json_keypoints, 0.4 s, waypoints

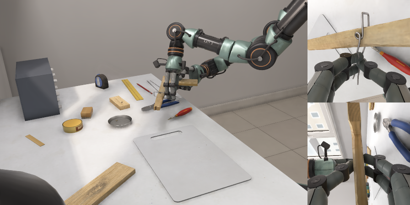R 586 98 856, 30 95 0, 1 0 -100, 9, tips 0 -13 145, 12 13 146, -12 13 147. L 559 272 860, -3 43 -90, 2 -90 -43, 0, tips 0 5 145, 12 -1 144, -12 -4 146. Camera 149 1296 1302, 39 -83 -39, -91 -41 -6
{"right": {"points": [549.9, -16.8, 855.1, 586.2, 97.5, 870.0, 586.4, 97.5, 841.2], "thumb": [0.0, -12.7, 145.4], "index": [11.5, 12.9, 146.3], "middle": [-11.5, 13.4, 147.3]}, "left": {"points": [562.5, 220.8, 968.4, 559.2, 263.1, 855.7, 558.9, 281.2, 864.2], "thumb": [0.0, 5.1, 144.6], "index": [11.5, -0.7, 144.0], "middle": [-11.5, -4.3, 146.1]}}

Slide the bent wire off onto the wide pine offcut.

{"right": {"points": [549.7, -16.2, 855.1, 586.1, 98.1, 865.8, 586.3, 98.1, 845.8], "thumb": [0.0, 12.5, 131.9], "index": [11.5, -5.6, 137.9], "middle": [-11.5, -9.2, 137.5]}, "left": {"points": [570.2, 214.7, 968.8, 560.9, 255.2, 855.8, 557.4, 273.0, 864.2], "thumb": [0.0, -11.1, 136.0], "index": [11.5, 19.3, 130.0], "middle": [-11.5, 5.9, 141.7]}}
